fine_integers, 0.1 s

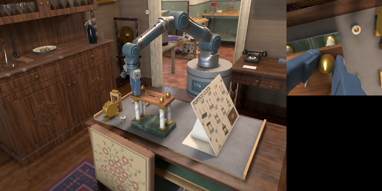R 724 -185 237, -1 0 -100, -49 -87 0, 24. Base. Camera 1615 543 796, -71 -54 -45, -58 82 -6
72391,-18464,23711,30382,-7909,-88,2437,0,0,0

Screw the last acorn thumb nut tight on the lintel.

72171,-18013,23761,28480,-13185,15,1276,6,-4,-2
